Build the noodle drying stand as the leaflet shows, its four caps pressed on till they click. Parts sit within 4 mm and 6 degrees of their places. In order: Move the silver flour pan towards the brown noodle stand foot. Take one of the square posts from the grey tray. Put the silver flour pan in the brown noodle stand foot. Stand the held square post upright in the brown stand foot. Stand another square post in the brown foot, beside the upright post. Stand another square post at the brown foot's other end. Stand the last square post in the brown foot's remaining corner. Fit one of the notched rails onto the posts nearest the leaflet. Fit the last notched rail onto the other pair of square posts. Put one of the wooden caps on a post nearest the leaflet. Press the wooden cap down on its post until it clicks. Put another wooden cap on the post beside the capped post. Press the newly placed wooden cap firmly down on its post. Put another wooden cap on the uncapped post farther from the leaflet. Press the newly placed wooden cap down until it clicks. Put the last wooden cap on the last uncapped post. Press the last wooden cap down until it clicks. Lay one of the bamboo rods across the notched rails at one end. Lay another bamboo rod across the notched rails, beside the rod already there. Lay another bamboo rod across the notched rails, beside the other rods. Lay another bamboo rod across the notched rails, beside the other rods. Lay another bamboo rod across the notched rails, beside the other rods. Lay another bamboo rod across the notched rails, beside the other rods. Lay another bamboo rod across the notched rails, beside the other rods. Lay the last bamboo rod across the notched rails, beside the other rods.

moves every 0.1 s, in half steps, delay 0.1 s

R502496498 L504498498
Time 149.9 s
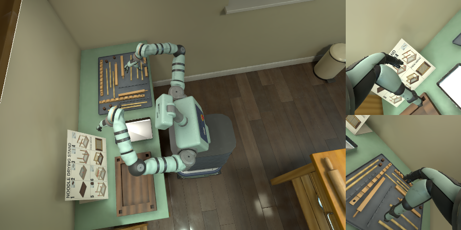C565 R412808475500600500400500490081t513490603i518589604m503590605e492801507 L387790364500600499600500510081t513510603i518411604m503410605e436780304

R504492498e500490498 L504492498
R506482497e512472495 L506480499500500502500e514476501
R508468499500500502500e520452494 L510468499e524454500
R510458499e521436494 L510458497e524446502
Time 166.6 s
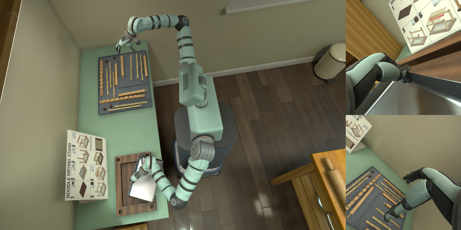C565 R412758475500600500400500490081t513490603i518589604m503590605e497741508 L411863299468593483567535566000t529445596i516470600m504461603e487812266

hold
Lt484510506i501495502m499499501
Lt484511506i501494502m499498501
Li501495502
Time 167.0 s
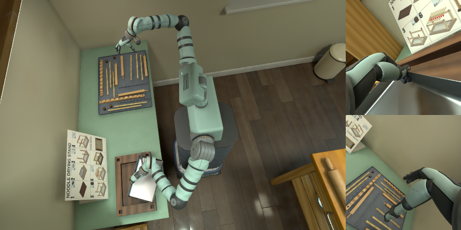C565 R412758475500600500400500490081t513490603i518589604m503590605e497741508 L411863299468593483567535566000t529446597i516469601m504462603e487812265

L502500502t485506504i500496502m500501500
Lt485504503i500497502
L502498500t485505503i500496502
Lt485508504i501495502m500499500
Lt485509505
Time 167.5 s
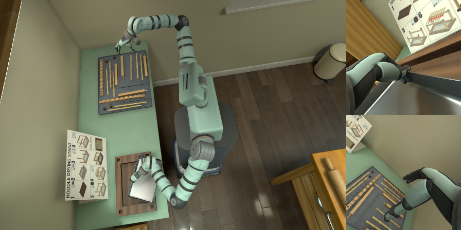C565 R412758475500600500400500490081t513490603i518589604m503590605e497740508 L411863300468593483567535566000t529446597i516469601m504462603e487812266

Lt486511506i501493503m500497501
Lt487518507i501486505m500493501
L502496500t486524507i502481505m500488501
Lt486524507i502478505m500487501
Lt487524506i501478504
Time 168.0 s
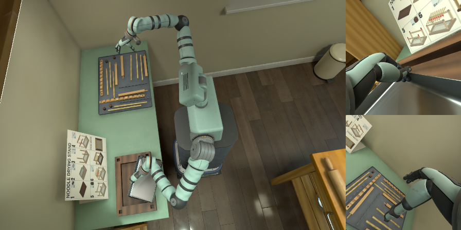C565 R412758475500600500400500490081t513490603i518589604m503590605e497741508 L411862300468593483567535566000t528451598i517466601m504455604e487812266

Lt485526507i501474506
Lt483529507i501471507
Lt480533508i501467509
Lt477537507i502465509
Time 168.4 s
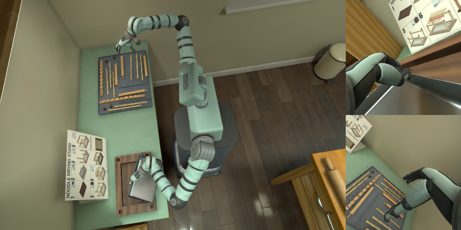C565 R412758475500600500400500490081t513490603i518589604m503590605e497741508 L411862300468593483566535566000t527455597i517464597m504447605e487812266

Lt475541506i502461509
L504500500t472545505i502457509
L504496500t469546504i503454508
L506494499t465546502i503451508
L508494501t462541499i504451508
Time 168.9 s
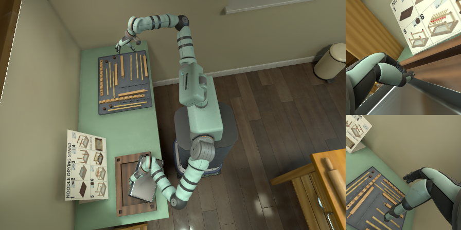C565 R412758475500600500400500490081t513490603i518589604m503590605e497741508 L411861300467593483566535566015t519473604i517445605m503447605e487812265

L506480497t490504499i500505501
L508470497t511481502i498524500
L508462497t517476503i498526499e499484490
L508454499t515483501i499515498e497482488
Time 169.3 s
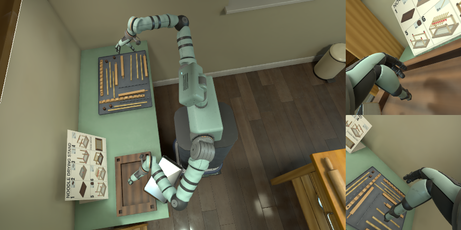C565 R412758475500600500400500490081t513490603i518589604m503590605e497741508 L412857299468593483567535566034t501488604i518436607m504446605e488811264

L518458500500508500500
L538472498498524498500t504496500
L558480494496538498500
L573482491496550498500
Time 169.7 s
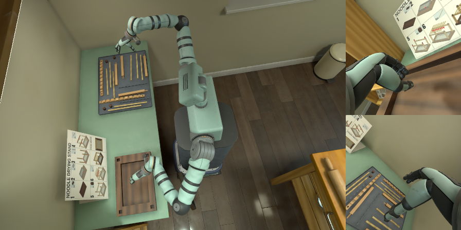C565 R412758475500600500400500490081t513490603i518589604m503590605e497741508 L418849299466593486574536556017t512476605i518446605m504446605e490805259

L586484491494558499500
L592488493494562499500e576386456
L590492493496562496500e571382471
L586498493496562496500
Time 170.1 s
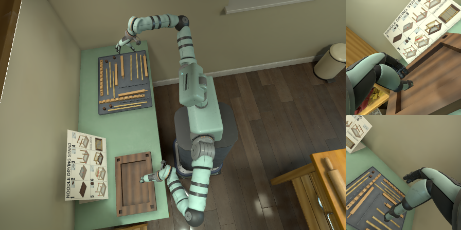C565 R412758475500600500400500490081t513490603i518589604m503590605e497741508 L436846298463593497591537518016t513475605i518446605m504446605e506783247

L578502494496556496500
L566502495496546496500
L548510495498532496500
L522522496500516498500
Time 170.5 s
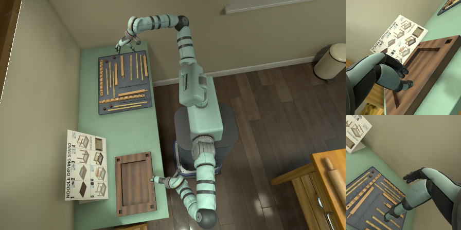C565 R412758475500600500400500490081t513490603i518589604m503590605e497741508 L452847297466594507592535481016t513475605i518446605m504446605e518764245

L506522497
hold
hold
hold
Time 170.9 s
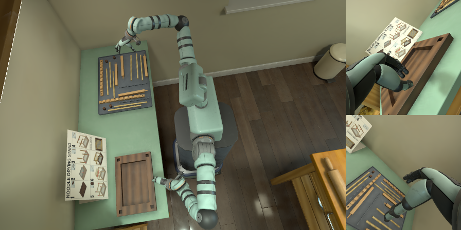C565 R412758475500600500400500490081t513490603i518589604m503590605e497741508 L453851297467594508591534478016t513475605i518446605m504446605e519765245

hold
hold
L517500490502496498500
L532504479503490494500
L545510469503486492500
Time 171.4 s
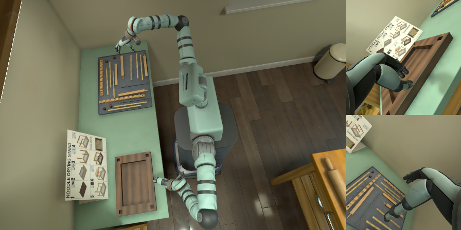C565 R412758475500600500400500490081t513490603i518589604m503590605e497741508 L456851295468594508592533480016t513475605i518446605m504446605e520765245

L555514464505482489500
L562520458507478485500
L566526453508474483500
L562532456508472481500
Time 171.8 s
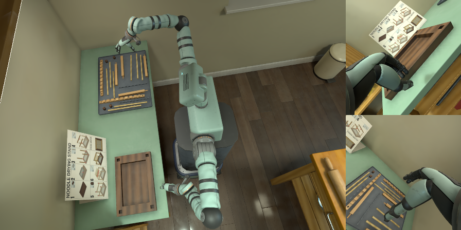C565 R412758475500600500400500490081t513490603i518589604m503590605e497741508 L468856287476597508597525496016t513475605i518446605m504446605e523759246

L560538458508472481500
L555546462508472481500
L551556467508472481500
L547562471508472481500
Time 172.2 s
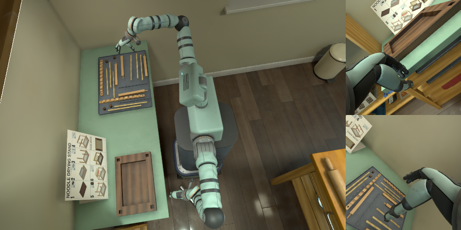C565 R412758475500600500400500490081t513490603i518589604m503590605e497741508 L481866278487599511598510518016t513475605i518446605m504446605e525760246

L544568474508470481500
L538574478510470479500
Re498500500 L533578485510470479500e494560499
L527580491508470481500e488566501
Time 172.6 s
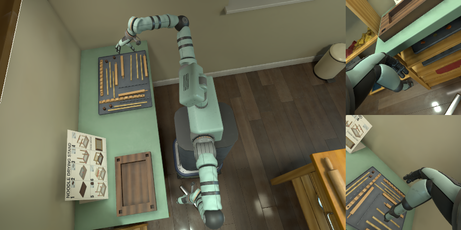C565 R412758475500600500400500490081t513490603i518589604m503590605e497741508 L490882273499598518591494540016t513475605i518446605m504446605e526771245

L521582494508470479500e492568505
L518582498508470479500e505570510
L514580503508470479500e508574515
L511582507508470479500
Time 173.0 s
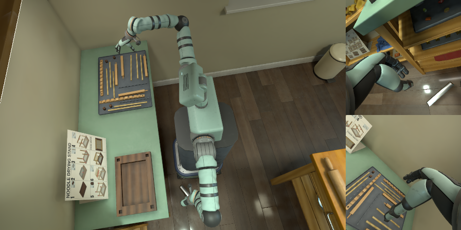C565 R412758475500600500400500490081t513490603i518589604m503590605e497741508 L495902272509596526578477559016t513475605i518446605m504446605e526786246

L509582509508470479500
L505580512508470479500
L501580514508470479500
L501574514508470481500
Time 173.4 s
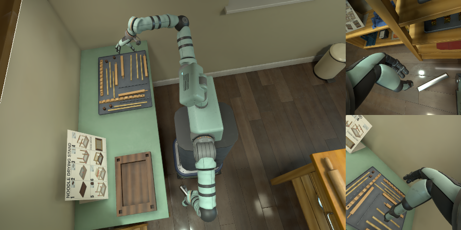C565 R412758475500600500400500490081t513490603i518589604m503590605e497741508 L497921275517592536557461572016t513475605i518446605m504446605e523802251

L501564514506474483500e459552532
L499550512505480487500
L499536508503486490500
L500518504501492494500
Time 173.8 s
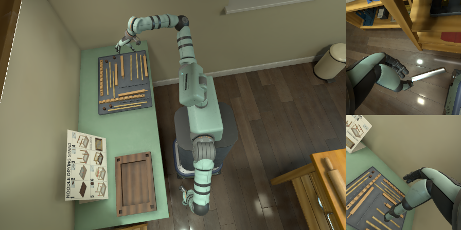C565 R412758475500600500400500490081t513490603i518589604m503590605e497741508 L497934278520587545538451579016t513475605i518446605m504446605e515815258

hold
hold
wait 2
R502500500 L500500500
R500508500e498508498 L502508500e516514500
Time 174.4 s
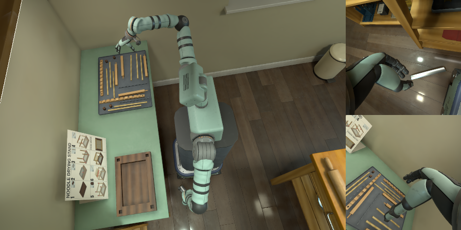C565 R412758475500600500400500490081t513490603i518589604m503590605e497741508 L497936278521587545535450579016t513475605i518446605m504446605e513817260

R500520500e500516496 L502520500e528528499
R502530500500500498500e503522494 L504530500e530540499
R502538498e509520491 L504538500e526546501
R500546500e515518488 L504546500500500500500e523554506
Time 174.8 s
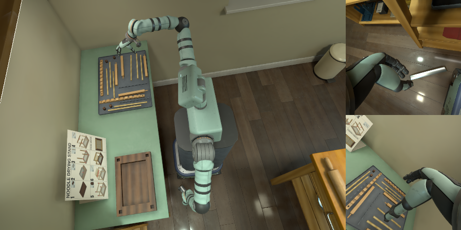C565 R412763475501600500400501490081t513490603i518589604m503590605e497744508 L497941278521587545535450579016t513475605i518446605m504446605e518822260

R500548500e515518486 L502548500e521554508
R502540500e511520487 L502542500500500500500e517548504
R502536500e509522487 L502536500e514544501
R502536500e507524487 L502536502e512544501
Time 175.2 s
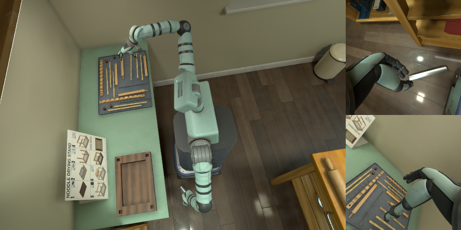C565 R411774475501600500400501490081t513490603i518589604m503590605e500748505 L498951278522587545535450579016t513475605i518446605m504446605e522834262

R502538500e507524487 L502538500e512544503
R502536502e505526487 L500536500e510542501
R502532500e503528488 L502534500e510540499
R502536500e503530486 L502536500e510542501
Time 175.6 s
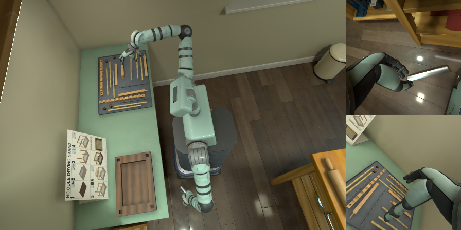C565 R411783475501600500400501490081t513490603i518589604m503590605e502754502 L498960278522586545535450579016t513475605i518446605m504446605e524844262

R502538500e503532486 L502540500e510544503
R504538502e503534488 L500540502e510546503
R504536502e503536488 L500536502e510544503
R502534500e501536488 L500534500500500500500e510542501
